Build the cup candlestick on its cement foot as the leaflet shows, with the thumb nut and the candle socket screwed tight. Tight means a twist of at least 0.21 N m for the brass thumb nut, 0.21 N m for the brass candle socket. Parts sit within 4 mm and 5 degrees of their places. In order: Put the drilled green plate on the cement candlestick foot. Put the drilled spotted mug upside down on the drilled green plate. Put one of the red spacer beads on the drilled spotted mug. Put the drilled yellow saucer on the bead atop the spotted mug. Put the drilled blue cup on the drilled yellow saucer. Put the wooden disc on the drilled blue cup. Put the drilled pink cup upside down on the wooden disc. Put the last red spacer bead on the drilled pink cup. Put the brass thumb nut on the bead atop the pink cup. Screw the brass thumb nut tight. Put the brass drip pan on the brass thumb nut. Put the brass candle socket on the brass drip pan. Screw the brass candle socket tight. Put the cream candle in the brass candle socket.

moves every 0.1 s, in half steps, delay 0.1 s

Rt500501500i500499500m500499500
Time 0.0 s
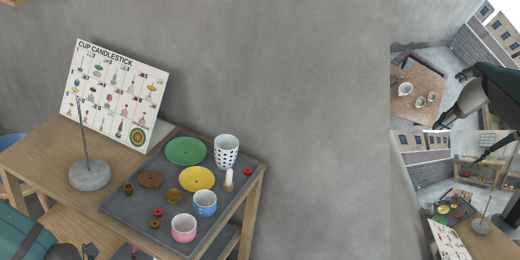C540 R482714351500600499597500474096t515488623i521606624m504606625e378621377

R508496507500498500500t500512501i500488501m500488500
R522490521502496501500t500511501i500486501
R538480540502494501500t500514501i500487500m500488500
R555472559502490501500t500513500i500488500m500488500
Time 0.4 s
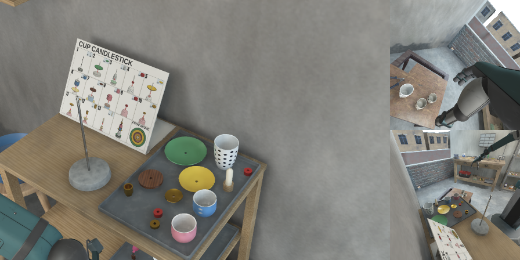C540 R485713354499600500597501475081t515499624i521593625m504596625e379622377

R564464579502488501500t500512500i500488500m500488500
R571458597504486500500t500512500i500488500m500488500
R568454609504486500500t500511500i500488500m500488500
R562454615504484501500t500510500i500488500m500488500
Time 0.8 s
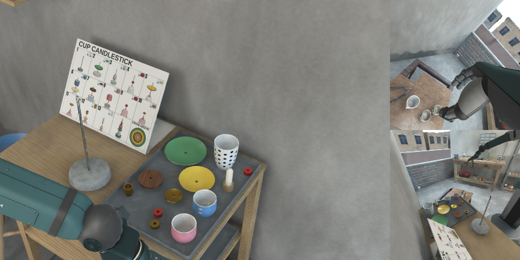C540 R498705372499600502599502485051t515513625i521578625m504581625e385626382

R553454620504484501500t500509500i500488500m500488500
R546454624504484500500t500510500i500489500m500488500
R535454628504484500500t500510500i500494500m500495500
R526454631504484501500t500509500i500496500m500494500
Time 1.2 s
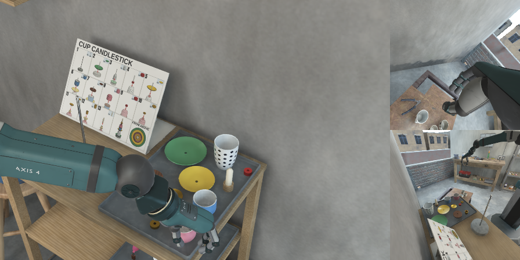C540 R509695397497600504600503496025t515525625i521564626m504566626e392632390

R517456632504484501500t500504500
R508456633504486501500t500503499i500497499m500498499
R497456633504486501500t501511496i500492497m500495498
R487458632504484501500t500501500i500501500m500499500
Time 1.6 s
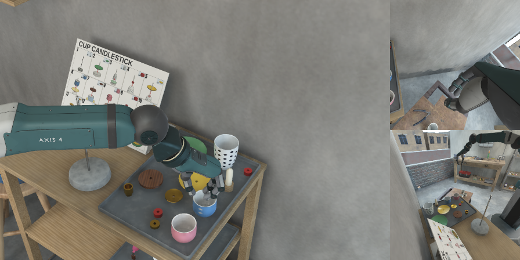C540 R511684428495600506599505509011t515534623i521559624m504562625e399641402

R478458633504484501500i500503501
R469460629503484503500
R459462628503484503500
R451464625503484503500
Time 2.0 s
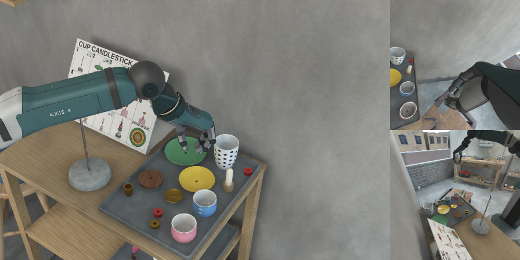C540 R506677451493599507598506519013t515533624i521561625m504561625e400646411

R440464621503486503500
R433466618503484503500
R423466614503484503500
R415470609503484503500
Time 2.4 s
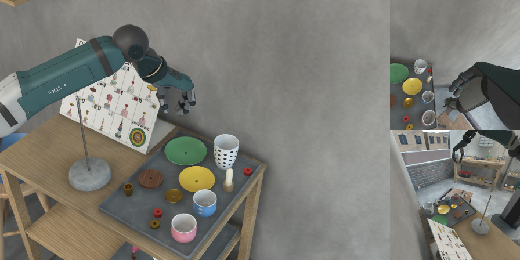C540 R492669476490599508595507531014t515533624i521561625m504561625e399651422

R407472602503484503500
R399474593503484503500
R401478583501486503500
R408482568501488503500
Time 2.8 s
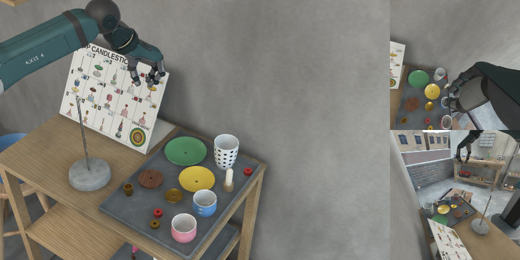C540 R470663498487599508590509543014t515533624i521561625m504561625e384637429

R423486552501490503500
R440490535501492503500
R464496521
R486498510
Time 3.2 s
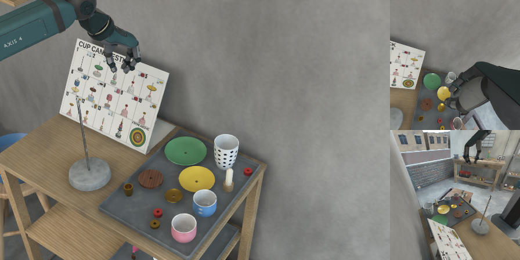C540 R458661505485599507587510548014t515533624i521561625m504561625e377632429

hold
hold
hold
R500504500
R500514500e500516500
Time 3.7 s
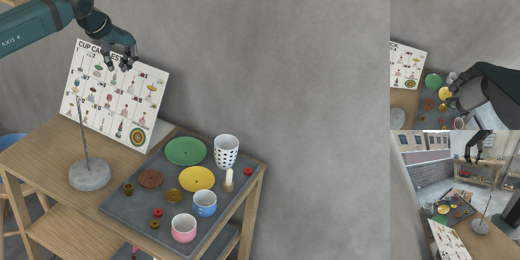C540 R457661506485599508587510548014t515533624i521561625m504561625e376631429

R500528500e502532501
R500542500e500542500
R500552500e498540499
R498554499e496540499
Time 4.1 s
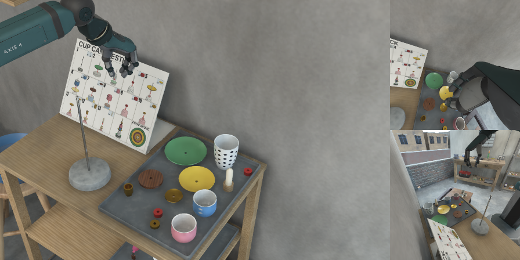C540 R457668506485599508587510548014t515533624i521561625m504561625e376638429

R498548499e498542499
R500544500e500544500
R500542500e502546501
R500544500e502546501
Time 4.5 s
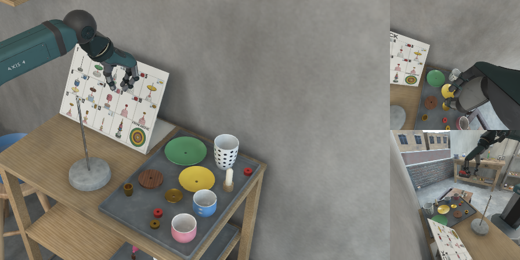C540 R456678506485599508587510548014t515533624i521561625m504561625e376645429

R500544500e502546501
R500544500e502546501
R500544500e502546501
R500540500e502546501
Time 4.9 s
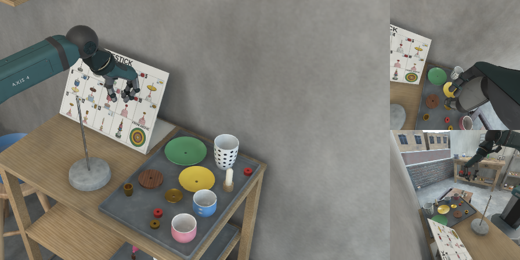C540 R457688506485599508587510548014t515533624i521561625m504561625e376657429

R500530500e503546503
R500514500e503530503
Re502510501
hold
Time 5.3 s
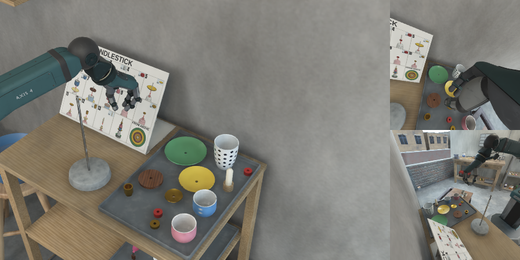C540 R457693506485599508587510548014t515533624i521561625m504561625e376664429

hold
hold
R508520507502498494500
R515542516504494489500
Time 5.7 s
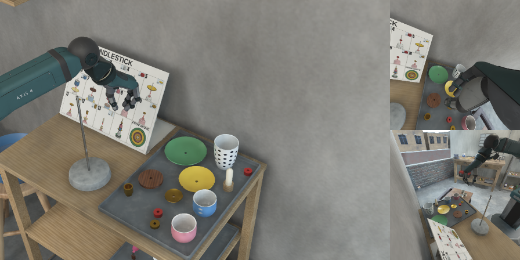C540 R457693506485599508587510548014t515533624i521561625m504561625e376664429

R524564526508492484500
R530580533512492479500
R537596537514492475500
R540606541515492471500
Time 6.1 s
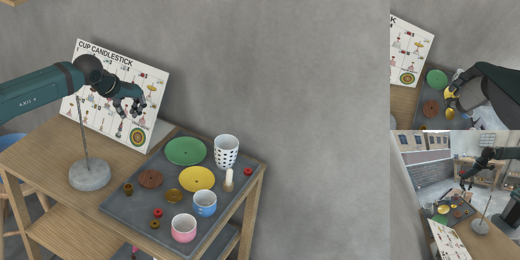C540 R462706511495599512585498552014t515532624i521561625m504561625e375662429

R542612543516492470500
R542612543516492470500
R542612543514492467500
R542612541514492467500
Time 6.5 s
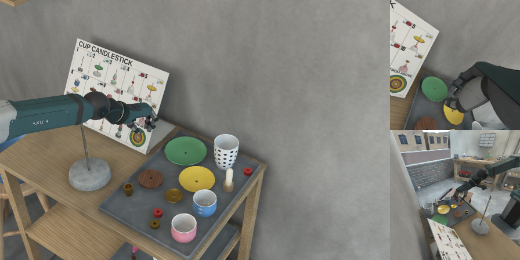C540 R471728521514596523579475556014t515532624i521562625m504561625e379667432

R542612541514494469500
R540610541516494470500
R537602537513494471500
R530586533512496474500
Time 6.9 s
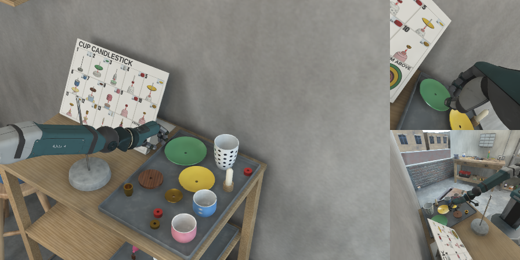C540 R481754532535587535567451556014t515532624i521562625m504561625e388687442

R523564524509498482500
R515546516507498488500
R508522507
R503508503501500496500
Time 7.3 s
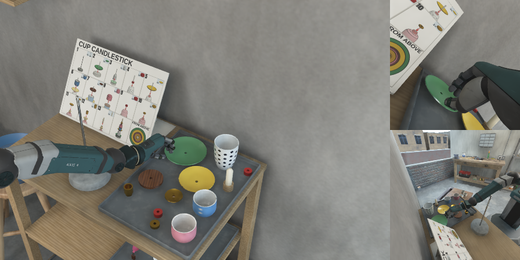C540 R486766536544581540559441554014t515532624i521562625m504561625e391699445

hold
hold
R503516499503500499500
R505532498503500497500
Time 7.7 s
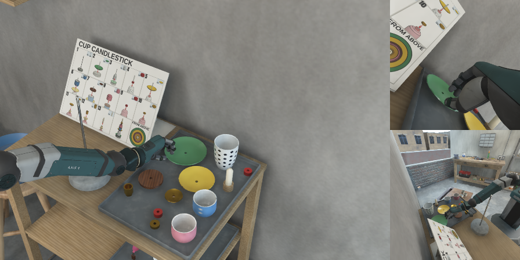C540 R486766537545580540559440554014t515532624i521562625m504561625e391699445

R510536502503500497500
R514526507503500497500
R515514510
R515506512
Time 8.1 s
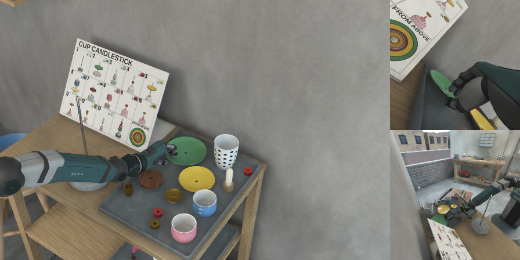C540 R488772537546578542558438553014t515532624i521562625m504561625e393706446

R510502508
hold
hold
Ri500495500m500495500
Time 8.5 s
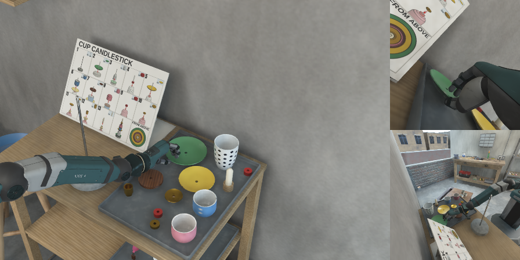C540 R490773539547578542558437552013t515533624i521562625m504561625e393710446

hold
Ri500495500m500495500
Ri500495500m500495500
Ri500495500m500495500
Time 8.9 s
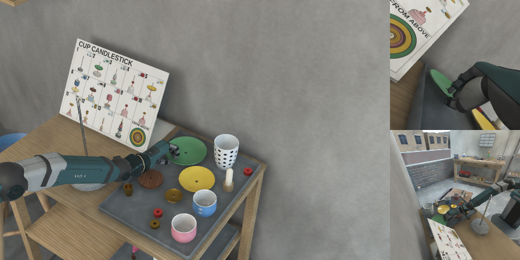C540 R490773539547578542558437552008t515533624i521556626m504556625e393710446

Rm500497500
Rt500508498i500496498m500499499
Rt502519494i499490495m500496497
Rt503529487i498484491m501492495
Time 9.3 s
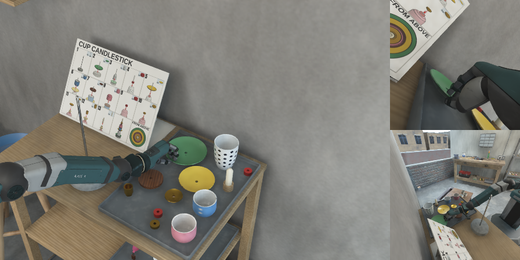C540 R490773539546578542558437552000t515537623i521551624m504552625e393710446

Rt504528487i498483491m501492495
Rt503528486i497482490m501490495
Ri496482491
hold
R500498500500500500500
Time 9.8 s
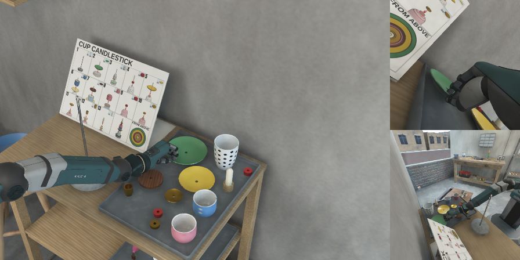C540 R490773539547578542558437552000t516538623i522550624m506551624e393710446

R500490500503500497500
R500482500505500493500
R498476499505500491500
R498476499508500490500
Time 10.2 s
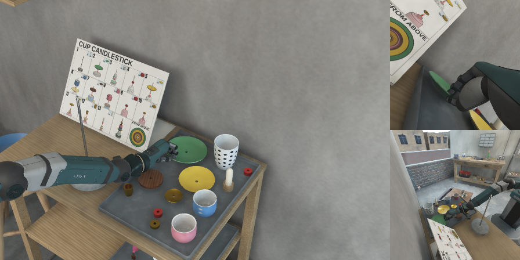C540 R490770539550574545555433550000t516539623i521550624m506551624e393708446

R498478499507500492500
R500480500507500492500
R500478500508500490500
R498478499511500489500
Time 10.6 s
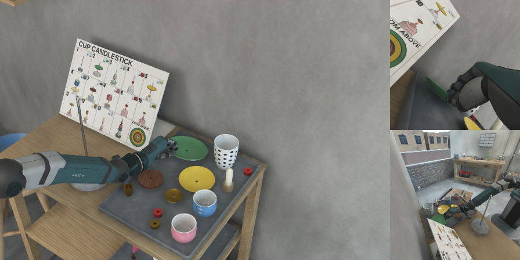C540 R490766539554569548551428547000t515541622i521549624m506550624e393707446

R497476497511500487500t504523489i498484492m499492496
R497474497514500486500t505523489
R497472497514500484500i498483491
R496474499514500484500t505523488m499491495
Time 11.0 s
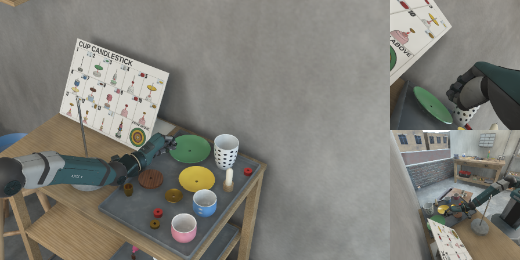C540 R490759539560559554544419540000t514545621i521548624m506550624e393705446

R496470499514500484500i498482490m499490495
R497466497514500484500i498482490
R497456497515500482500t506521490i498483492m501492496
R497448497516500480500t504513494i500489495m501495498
